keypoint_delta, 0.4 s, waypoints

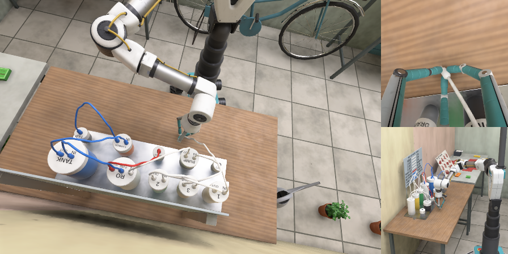R 71 883 323, -16 99 3, 54 11 -84, 11, tips 0 -11 198, 10 5 199, -11 6 199. Base. Camera 909, 12 92 38, 99 -13 0

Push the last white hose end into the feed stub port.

R500493500503501496497500504t500515495i479489490m521489490 B500500500
